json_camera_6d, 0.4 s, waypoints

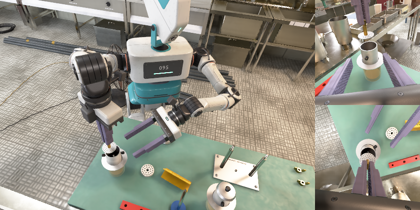R -156 106 585, -5 72 70, 74 50 -46, 5. L -89 141 663, -85 52 -9, -46 -64 62, 74. Base. Camera 699, 5 -72 -69
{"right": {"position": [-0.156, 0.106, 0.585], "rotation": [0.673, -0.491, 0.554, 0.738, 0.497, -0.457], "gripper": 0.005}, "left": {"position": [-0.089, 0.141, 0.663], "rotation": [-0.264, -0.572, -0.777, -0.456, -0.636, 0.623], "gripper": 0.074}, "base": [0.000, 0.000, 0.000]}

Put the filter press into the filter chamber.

{"right": {"position": [-0.156, 0.106, 0.585], "rotation": [0.673, -0.490, 0.554, 0.738, 0.496, -0.457], "gripper": 0.000}, "left": {"position": [-0.155, 0.177, 0.660], "rotation": [-0.239, -0.612, -0.754, -0.390, -0.651, 0.651], "gripper": 0.074}, "base": [0.000, 0.000, 0.000]}
